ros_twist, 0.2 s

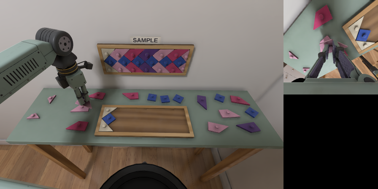R 599 261 80, 0 1 -100, -62 -79 -1, 10. Base. Camera 235 2 510, 67 2 -74, 3 -100 0

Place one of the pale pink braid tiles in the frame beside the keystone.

twist: {linear: {x: -0.027, y: -0.177, z: -0.004}, angular: {x: 0.00, y: 0.00, z: 1.37}}
gripper: {position: 0.000}
cmd_vel: {linear: {x: 0.000, y: 0.000}, angular: {z: 0.00}}
